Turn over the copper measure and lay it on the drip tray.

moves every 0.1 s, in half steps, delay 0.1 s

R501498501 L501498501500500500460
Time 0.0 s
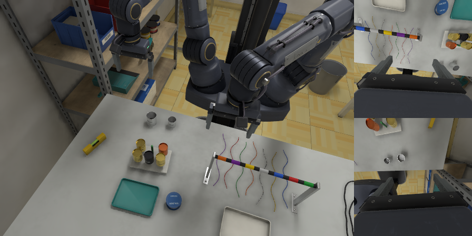C551 R468634404500600500403500525110e512556466 L544637344500600500403500525110e608562387

L489502503500504500460
L468508507500508500460
L446514512500512500460
L429518512500516500460
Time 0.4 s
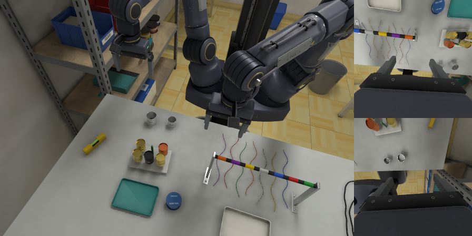C551 R468634404500600500403500525110e511556466 L539638345500600500404500529084e605563386

L420522513499518501471
L410524515499520501500
L408530516500520500500
L408536516500522500500
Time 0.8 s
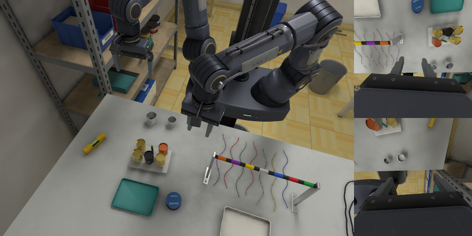C551 R467634404500600500403500525110e512556466 L520643348500600500409500542048e591570383

L415546515499522501500
L422556513500522503500
L436560510500520503500
L453558507499516501500
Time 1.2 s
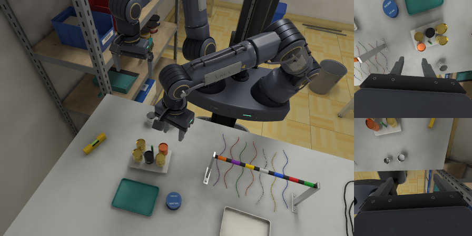C551 R467634404500600500403500525110e512556466 L501654351500600500418500557048e574583382

L469552506499512501500
L479542504499510501500
L489528503500508500500
hold
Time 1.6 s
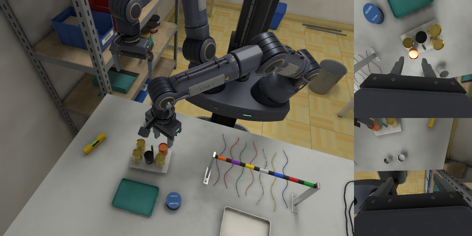C551 R467634404500600500403500525110e512556466 L494665352500600500423500564048e566593381

hold
hold
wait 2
L504496501
L506496503
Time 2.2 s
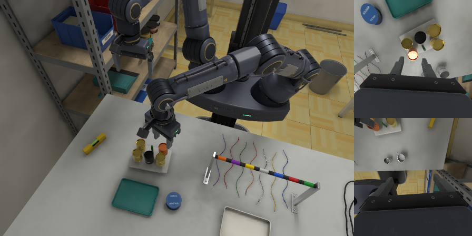C551 R467634404500600500403500525110e512556466 L494666352501600500424500564048e566594381

hold
hold
L501502501
L501522501
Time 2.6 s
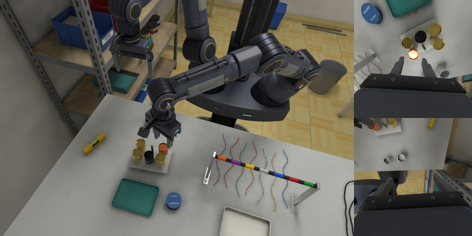C551 R467634404500600500403500525110e512556466 L495665352501600500424500564048e566593381

L500542500
L500548500
L501544501
L504534501
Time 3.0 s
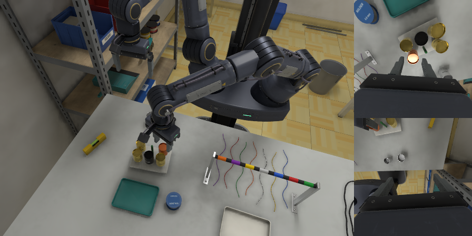C551 R467634404500600500403500525110e512556466 L494673352501600500424500564048e565596381

L503524500
L501512501
hold
hold
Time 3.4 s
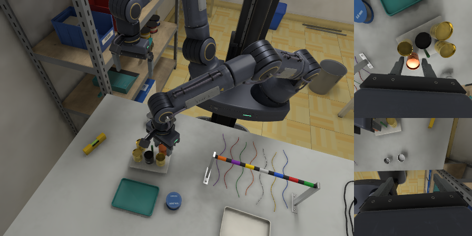C551 R467634404500600500403500525110e512556466 L494679352501600500424500564048e564598380

L503496503499500501460
L501498501499500501460
L503498500500500500460
hold
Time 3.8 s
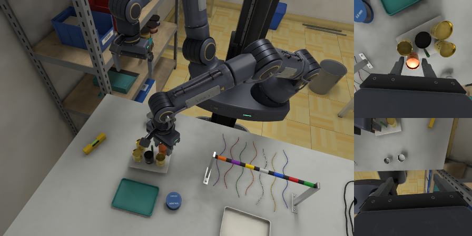C551 R467634404500600500403500525110e512556466 L494679352500600499424500564048e564597380

L501498501501500501460
L503498503501500501490
L503498503500500500490
L501498501500500500490
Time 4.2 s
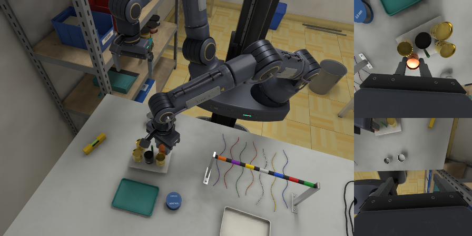C551 R467634404500600500403500525110e512556466 L494679352500600500424500564032e565597380

hold
hold
hold
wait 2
R504500490493498496460 L503478503
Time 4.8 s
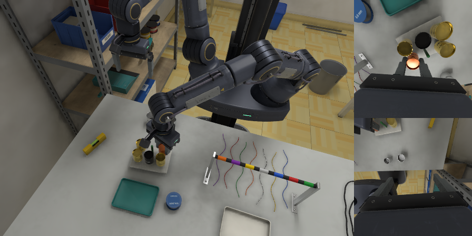C551 R467634404500600500403500525110e512556466 L494679352500600500424500564032e564598380

R508502477484496493460 L503456503
R510502467479494490460 L501438501
R511504460476492487460 L501434501504498504500
R512504453473492485464 L500444503514496511500
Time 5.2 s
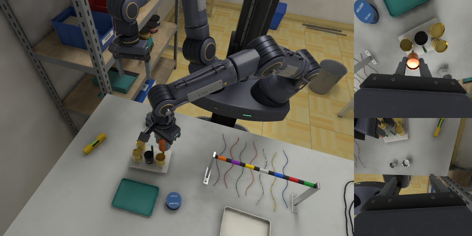C551 R469634398507599488403509521083e511556466 L494669352499600501423499564032e566595381

R512504450472492483500 L499458501523494520500
R512504448469490483500 L499464501527492524500
R512502448467490485500 L497464500527492524500
R512502450469490483500 L499466499527492524500
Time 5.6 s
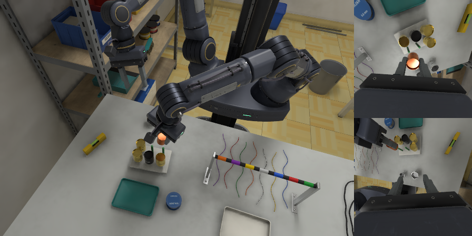C551 R471636387520593468404525510054e508556463 L494660352485597517422477558032e572591376

R514502452469492483500 L499464496527492524500
R512500450469492483500 L500464492527492524500
R512500450470490485500 L500464492528492522500
R511500452470490485500 L501468487528492522500
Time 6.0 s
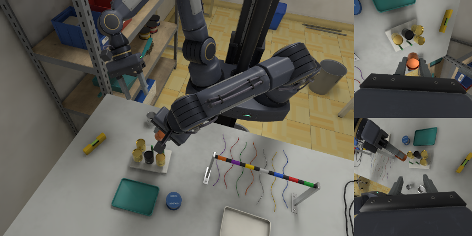C551 R473636376534580450407538496054e503557458 L493652351467588535425453546032e580591368

R512500453469492483500 L501470484527492524500
R512500453469492483500 L503470483527492524500
R511500452469492483500 L504470482527492524500
R511498452469492483500 L504474479527494524500
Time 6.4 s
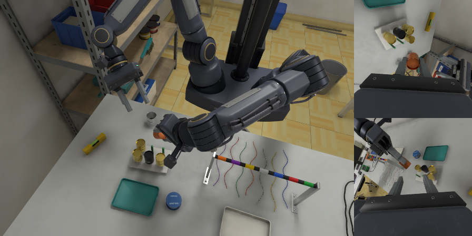C551 R475637365547561437414546481054e496558450 L493646347450572549432433530032e588594360

R512498453469490483500 L504476479527494524500
R512498456469490483500 L504476476527492524500
R512498456469492483500 L505478474527492524500
R514496455469492483500 L507478473527492524500
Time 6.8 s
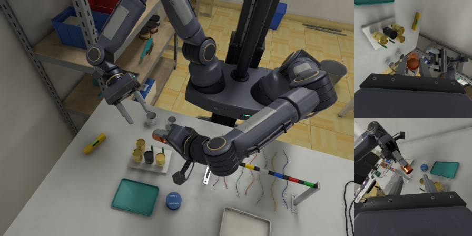C551 R477637354558539429422550463054e487563440 L493641342436550559445417511032e594601353

R514494457470492485500 L507478473527492524500
R515494459470492485500 L507478473527492524500
R519494457469492483500 L507478473528492522500
R524492459469492483500 L507478470527492524500
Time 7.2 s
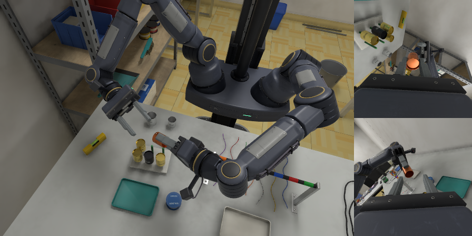C551 R480636344566514427431549447054e478571431 L494637335426526562460409490032e598609347

R524490464470492485500 L508480472526492522500
R525488471473492485500 L508482474523494520500
R524488476476492487500 L507482479521494518500
R521490481482494490500 L506486483517496514500
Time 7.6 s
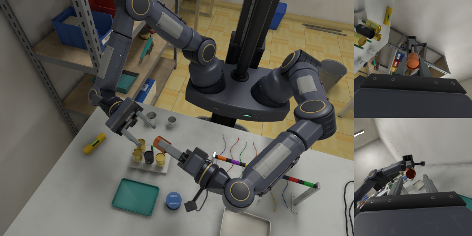C551 R484634337571491430440544433054e471580424 L495633329421502561475408471032e601618344

R517492489487496493500 L506490489511496511500
R510494496493498496500 L506494494
L506496500503500503500
L503498503
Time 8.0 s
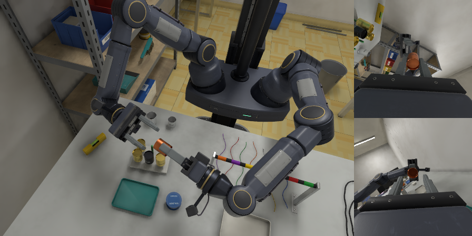C551 R487633334572482433444540428054e468585420 L496631326419493559482409464032e602623342

L501498501500500500500
L501498501
L503498503
R506498503
R506496503
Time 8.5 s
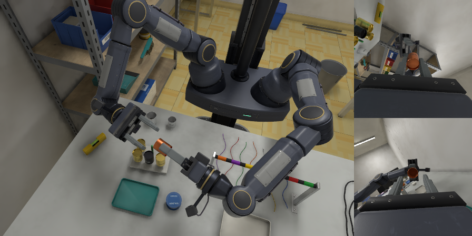C551 R487633334572482433444540428054e468585420 L495631326420492559482409463032e602623343

hold
R504498501
hold
hold
R518494487
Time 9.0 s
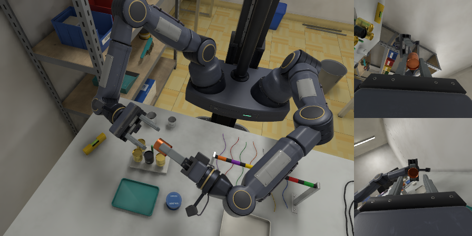C551 R487633334572482433444540428054e468584420 L495631326419492559482409463032e602623343

R534488471
R542488466
R537490471500500500500
R527492479
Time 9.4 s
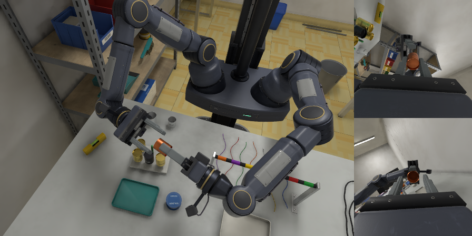C551 R493632329572482433444540428054e470584418 L495631326419492559482409463032e602623343

R520494486
R513496493
hold
R501498501
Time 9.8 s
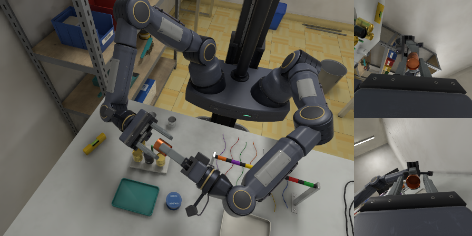C551 R497631325572482433444540428054e471584416 L495631326420492559482409463032e602623343

R501498501500500500460
R501498501500500500460
R503498503500500500460
hold
R501498501500500500460
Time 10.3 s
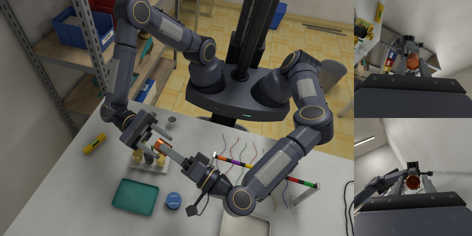C551 R497631325572482433444540428042e471584416 L495631326419492559482409463032e602623343

R503498503500500500490
R503498503500500500490
R503498503500500500490
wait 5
L503498500500500500522
hold
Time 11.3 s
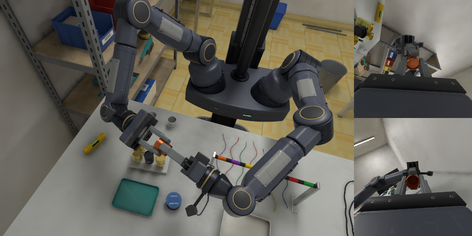C551 R497631325572482433444541428033e471584416 L495631327420492559482409463032e602623343

hold
hold
hold
hold
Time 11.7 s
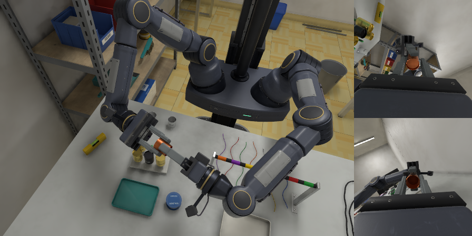C551 R497631325572482433444541428033e471584416 L495631326420492559482409463048e601623343

hold
hold
R494498506500500503500 L511498497
R480498514501500504500 L527498487
R470502519506498511500 L539498477
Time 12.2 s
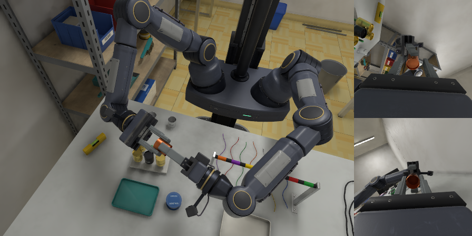C551 R496631326572482433444540428033e471584416 L496631326420492559482409463054e602623342

R472510514511498520500 L544498473
R476518502517498525500 L544498473
R479528490520498528500 L539498477
R483532483520500531500 L527498484
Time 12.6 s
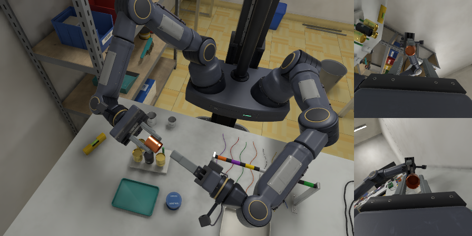C551 R490633328575497433439539431033e472581419 L504631320420492559482409463054e606624341

R487534479520500531500 L511498494
R487534479521498532500
R487534479521498532500
R487532479519500532500
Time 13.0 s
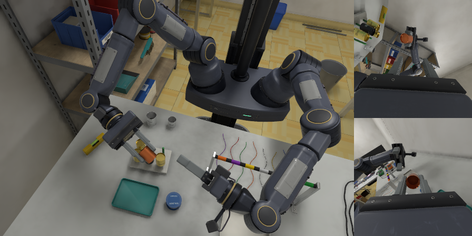C551 R486641324573525436432534436033e475579416 L508631318420492559482409463054e607624341

R486532480519500532500
R486532480520498531500
R486534480520498531500
R487536482520498531500
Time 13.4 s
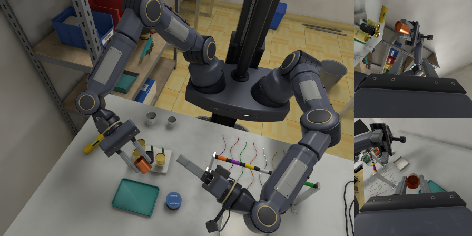C551 R482649319565550443425527439033e479579411 L507631318420492559482409463054e607624341

R486536486520500531500
R486536486520500531500
R487538487520498531500
R489538492520498531500
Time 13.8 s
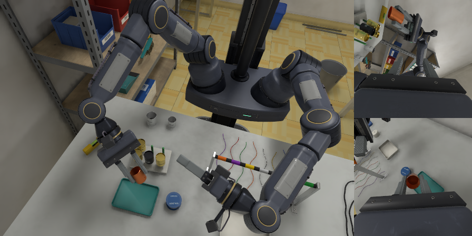C551 R478657315551572453421518442033e485579403 L507631318420492559482409463054e607624341

R489538494520500531500
R490538496520500531500
R491540497521498532500e545514454
R490540499519498530500e542516457
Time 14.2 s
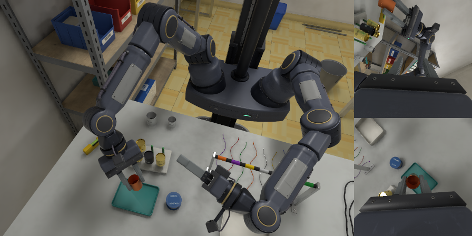C551 R476666313533588466418508443033e492581396 L507631318420492559482409463054e607624341

R494536500514498523500
R496538501510500515500
R499540501
R501530501
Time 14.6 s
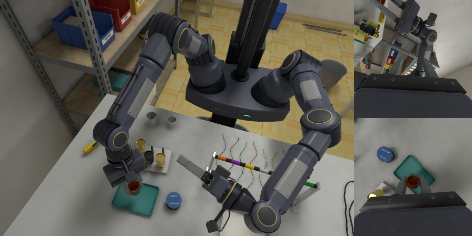C551 R474675313517596477418501443033e498584388 L508631318420492559482409463054e607624341

R503514503
hold
hold
L503498503
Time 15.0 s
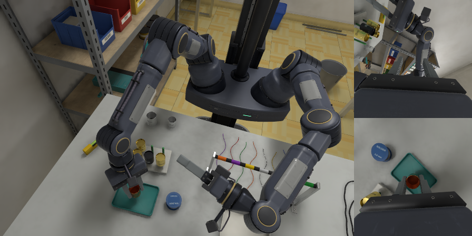C551 R474680313516596477418501443033e498586387 L508631318420492559482409463054e607624341

hold
hold
R500496503 L501498504
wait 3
R500512500
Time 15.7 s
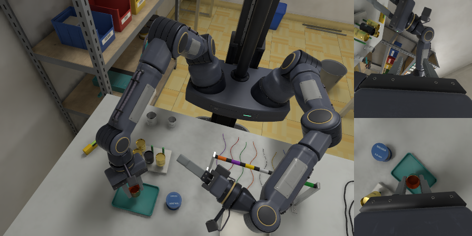C551 R474679313516596477418501443033e498586387 L507631318420492559482409463054e607624341

R499524499
R499526499
R499522501
R501520501
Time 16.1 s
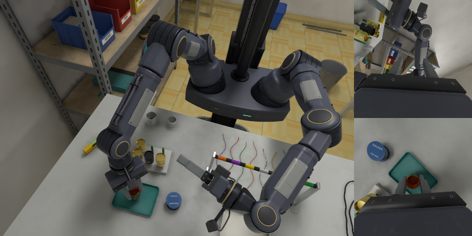C551 R473684312516596477418501443033e497588386 L507631318420492559482409463054e607624341

R501516501
R501510501
R501508501
hold
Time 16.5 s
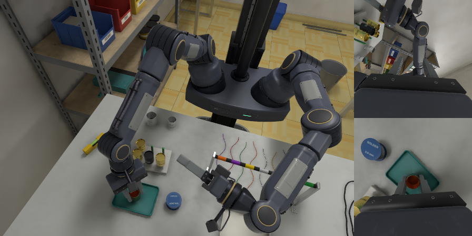C551 R473688312516596477418501443033e496590385 L508631318420492559482409463054e607624341

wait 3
R501504501
R501506501
hold
hold
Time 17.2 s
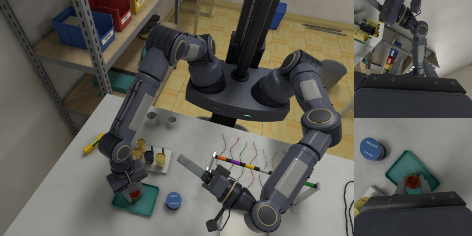C551 R473688312516596477418500443033e496590384 L508631318420492559482409463054e607624341

R501506501501500501521
hold
hold
R500506503500500500500
R501498501
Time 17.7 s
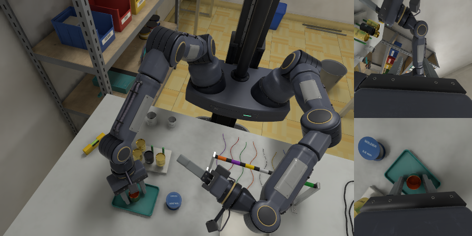C551 R473689312516596478418500443054e496591384 L507631318420492559482409463054e607624341

hold
R503486503
R500468506
R497448506
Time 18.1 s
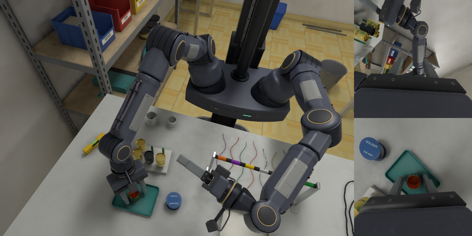C551 R473687312516596477418500443054e496590384 L507631318420492559482409463054e607624341

R497434506
R499426507
R497424509e511474517
R496426510e511478517
